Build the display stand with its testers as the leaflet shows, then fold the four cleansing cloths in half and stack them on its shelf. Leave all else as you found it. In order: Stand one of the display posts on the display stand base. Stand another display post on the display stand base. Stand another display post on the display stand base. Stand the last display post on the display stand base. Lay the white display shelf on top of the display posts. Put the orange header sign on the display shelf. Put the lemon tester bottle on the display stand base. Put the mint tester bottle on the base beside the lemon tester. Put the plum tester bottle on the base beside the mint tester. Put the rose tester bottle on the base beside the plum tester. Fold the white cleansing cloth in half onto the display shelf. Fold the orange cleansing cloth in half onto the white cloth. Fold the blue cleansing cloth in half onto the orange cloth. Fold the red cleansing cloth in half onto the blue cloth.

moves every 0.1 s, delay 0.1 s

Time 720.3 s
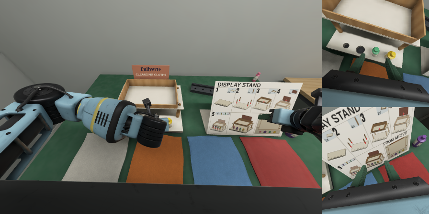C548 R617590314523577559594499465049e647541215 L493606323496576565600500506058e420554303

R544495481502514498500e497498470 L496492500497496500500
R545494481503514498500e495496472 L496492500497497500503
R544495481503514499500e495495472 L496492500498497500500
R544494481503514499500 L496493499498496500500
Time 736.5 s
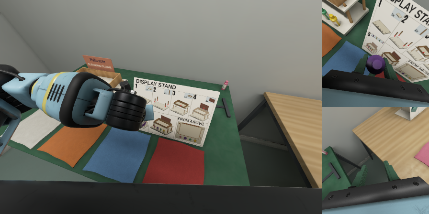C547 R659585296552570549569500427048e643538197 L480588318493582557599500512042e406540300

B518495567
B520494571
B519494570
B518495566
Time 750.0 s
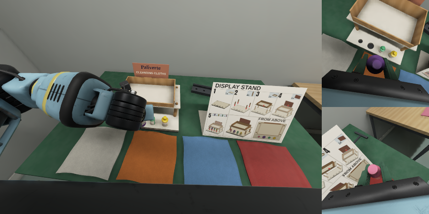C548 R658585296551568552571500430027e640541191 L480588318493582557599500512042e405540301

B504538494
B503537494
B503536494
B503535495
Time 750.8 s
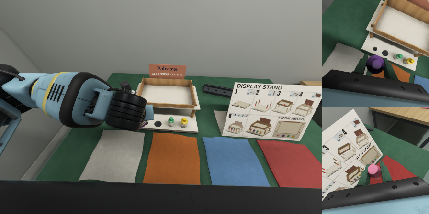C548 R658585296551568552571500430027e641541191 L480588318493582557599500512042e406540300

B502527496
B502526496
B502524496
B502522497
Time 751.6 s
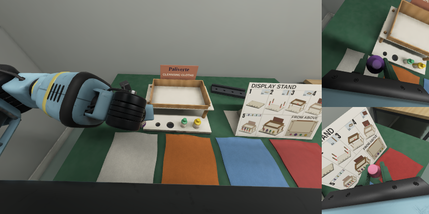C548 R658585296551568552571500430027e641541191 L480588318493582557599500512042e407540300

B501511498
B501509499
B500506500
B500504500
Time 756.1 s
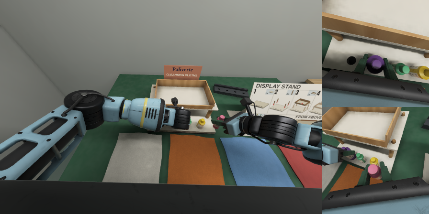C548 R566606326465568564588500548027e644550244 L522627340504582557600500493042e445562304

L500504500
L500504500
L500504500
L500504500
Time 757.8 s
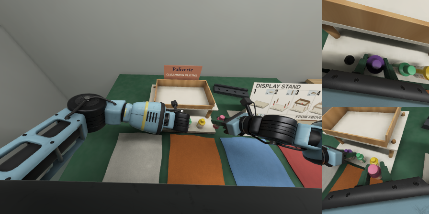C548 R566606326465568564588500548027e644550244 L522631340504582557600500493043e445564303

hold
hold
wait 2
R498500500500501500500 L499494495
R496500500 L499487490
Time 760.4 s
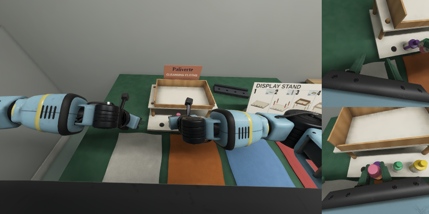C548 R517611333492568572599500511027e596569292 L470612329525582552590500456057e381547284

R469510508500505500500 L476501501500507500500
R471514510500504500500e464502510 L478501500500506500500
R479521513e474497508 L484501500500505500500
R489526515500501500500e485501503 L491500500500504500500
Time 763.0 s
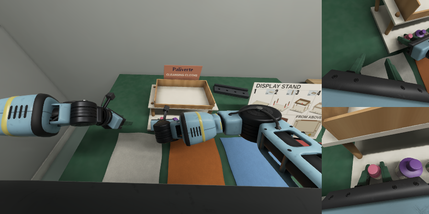C548 R502631342497568573600500504027e577571298 L458612329533582547583499444057e372545274

R500500500
hold
hold
hold
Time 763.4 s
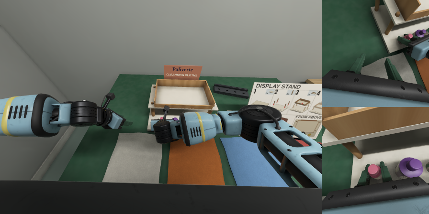C548 R502631342497569573600500504027e577571298 L458612329532582547583499444057e372545274

hold
hold
R500500500500500500519
hold
hold
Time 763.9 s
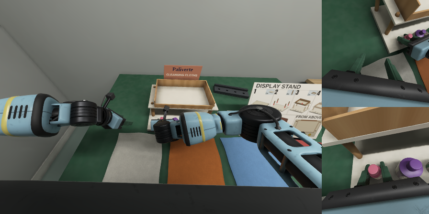C548 R502631342497568573600500504042e577571298 L458612329533582547583499444057e372545274

hold
hold
hold
R500495495 L499500497499502501497
R500488489 L498500494499504502500
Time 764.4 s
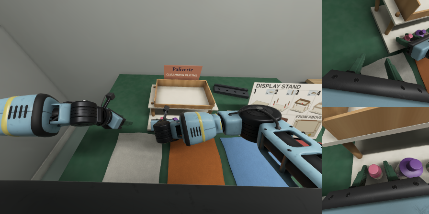C548 R502631341497569573600500504046e577571298 L458612329533582547582499443055e372544274

R500481482 L496500491498507504500
R501478478 L495501488497509505500
R500480478499503501500 L494501488497509506500
R499484479498507503500e494492503 L494502488497509506500
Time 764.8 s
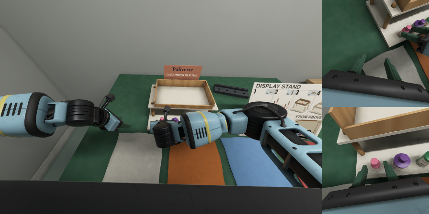C548 R502622333498569573600501502046e578568299 L456612324532586540575503434054e370542272

R498489482496511505500e489489505 L495502489498509505500
R498493486494514506500e487489505 L495502490498509505500
R498496487493515506500e486491504 L495503490497509506500
R498495486493516506500e486490504 L495502490497509506497
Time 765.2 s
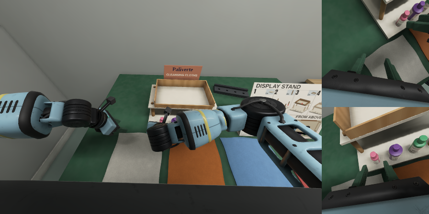C548 R501618326505574567598508483046e574563300 L454613320530590533565506424054e370541271

R497496485493516506500e487491504 L495503490497509505500
R497496486493516507500e488491503 L494503489497509505500
R496495486493516507500e490490503 L494502490497509505500
R497496486493516507500e491490502 L495502490497509505500
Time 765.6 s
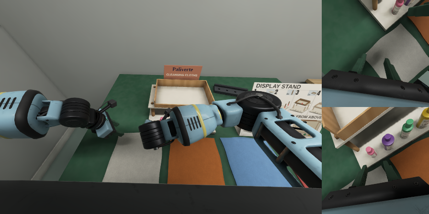C548 R500616320512582556590515459046e568559302 L451614315527593525554507416051e370539271

R497497485493516506500e491491502 L495503490497509506500
R497497485493516506500e492492502 L496503490497509506500
R496500485493515507500e495498501 L496504490497509505500
R496500486494515507500e497500500 L496504491498509505500
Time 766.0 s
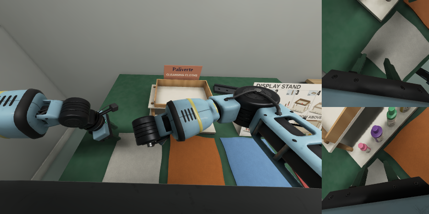C548 R498615313516588544576518437046e565556302 L449616311522596518541507409051e370538271

R497502486494516507500e498503499 L495504491498509505500
R497503487493516507500e498502499 L496505490497508505497
R497505488493515506500e500505499 L496506490497508505500
R497506488493515506500 L497506490498508505500
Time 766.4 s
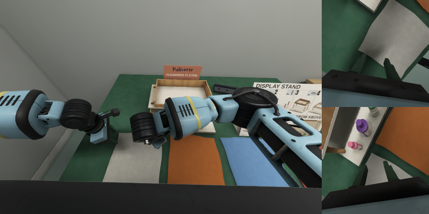C548 R497617308516593532557517420046e564558302 L448618307517598512528507404051e371538272

R497507487493516507500 L497506491498508505500
R497507488494516507500 L497505491498508505496
R497508488493515507500 L497506490497508505500
R496508488493515507500 L497507490497508505500
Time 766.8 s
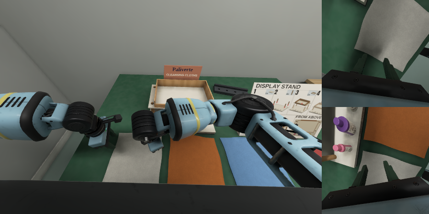C548 R496620302512598519535513407046e566564301 L446620303511599507516505401047e372537274

R496508487494516507500 L498507490497508505500
R496508487494516506500 L498506491498508505500
R496508488493516506500 L498506491498508504500e507498507
R496507489493515507500 L497506491498508504500
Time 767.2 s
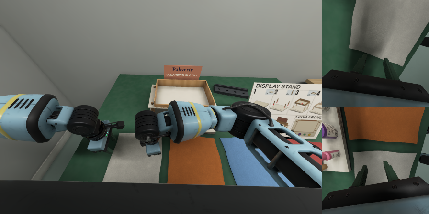C548 R494623297506600507511506401046e568570299 L445623299504600502504502400047e375537277

R497506490495512506500 L497505493498506504500
R498504493497509504500 L498503495499504503500
R499503496498505502500 L499502497
hold
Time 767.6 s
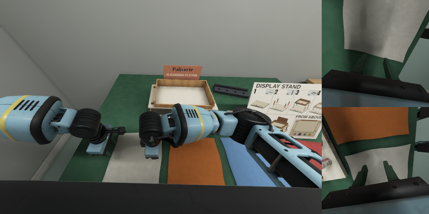C548 R493625294500600501497501400046e570574297 L444625296500600501497501400047e376537278

L500500500499500500500
hold
hold
R500503500 L501504500
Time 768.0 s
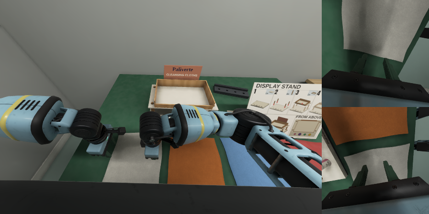C548 R493625294500600500497500400046e570575297 L444625296500600500497500400047e376537278

R501508499 L501508500500501500500
R501513499500501500500 L501513499
R502516499 L501516499501501500500
R502517499500501500500 L502518499501501500500
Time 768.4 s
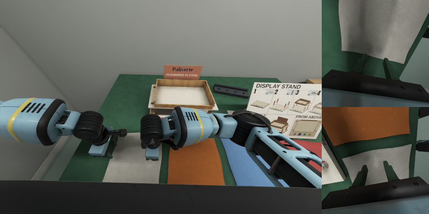C548 R493630293500600500496500400046e571577296 L445630296500600500496500400047e377540280

R502517498 L502518499500501500500e502518502
R502518498500501500500 L502518499500501500500e501518501
R501517498 L501517499500501500500
R501514499500501500500 L501513500
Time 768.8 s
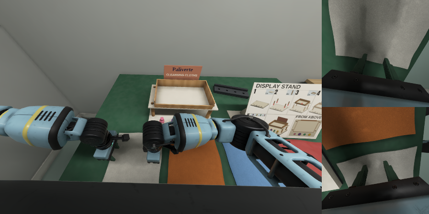C548 R494637293500600500495500400046e572581294 L446638296500600500494500400047e378546281

R502510499 L501510500500501500500
R501505500 L501505500
hold
hold
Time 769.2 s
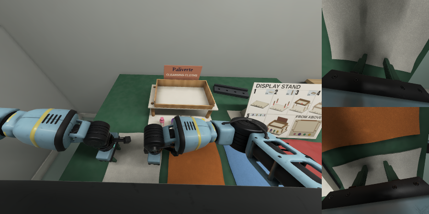C548 R494640293500600500494500400046e572582294 L446640296500600500493500400047e379548282

hold
R500501500 L500501500
R500502500 L500502500
R500503500 L500503500
R500503500 L500503500
R500503500 L500503500
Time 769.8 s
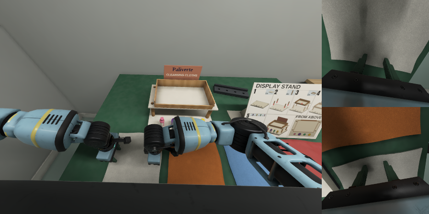C548 R494641292500600500494500400046e572582293 L446641296500600500493500400047e379549282

R500503500500500500497 L500503500
R500503500 L500503500
L500503500500500500497
R500503500 L500503500
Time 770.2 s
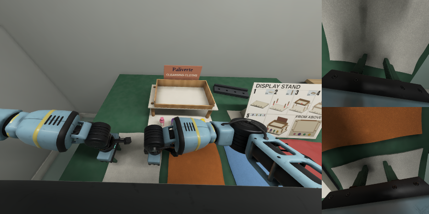C548 R494642293500600500494500400044e572582294 L446642296500600500493500400047e380549282

L500503500500500500496
R500502500500500499495 L500503500500500500494
hold
R500503501
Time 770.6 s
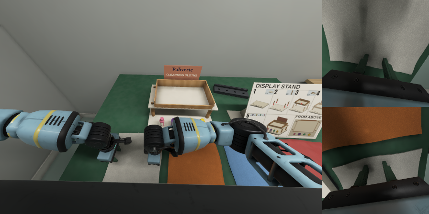C548 R494642293500600500494500400040e571582294 L446642296500600500493500400041e380549283

hold
R500502501500500500495 L499502501500500500494
hold
hold
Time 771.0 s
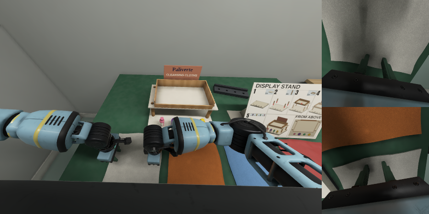C548 R494642293501600500494500400036e571582294 L446642296500600500493500400035e380549283

L499503500
R500503501500501500494 L499503500500500500495
hold
R500502500500500500500
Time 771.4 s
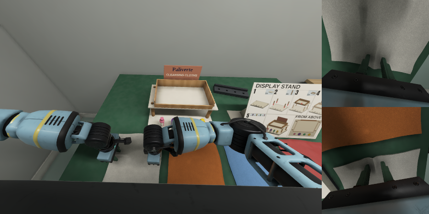C548 R494642293500600500494500400031e571582294 L446642296500600500493500400032e380549282

hold
R500503500500500500495 L499503501500500500494
hold
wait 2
R501502501500500500494 L499502501500500500494
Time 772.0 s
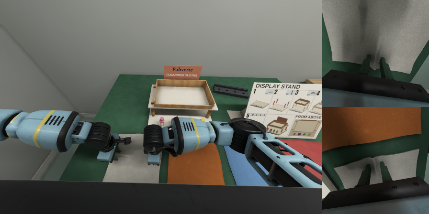C548 R494642293500600500494500400027e571582294 L446642296500600500493500400027e380549282

hold
R500503501 L500503500
hold
R501503500500500500495 L499503500500500500495
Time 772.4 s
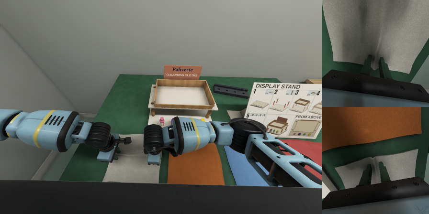C548 R494642293500600500494500400022e571582294 L446642296500600500493500400022e380549282

hold
hold
hold
R501502501500500500494 L499503500500499500494
hold
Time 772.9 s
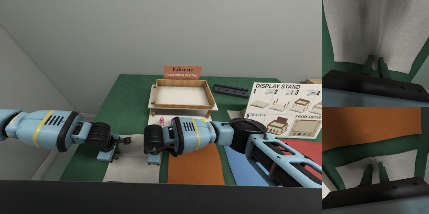C548 R494642292500600500494500400013e572583294 L446642296500600500493500400014e379549282

R501503501
hold
R501503500500500499496 L500503500500500500495
hold
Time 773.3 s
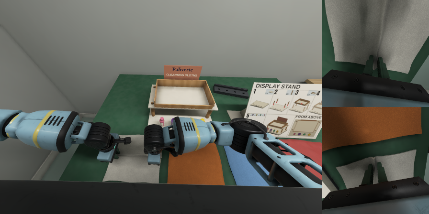C548 R494642293500600500494500400009e572583294 L446642296500600500494500400009e379549282

hold
hold
R500503501500500500495
R500503501500500500495
R501502500
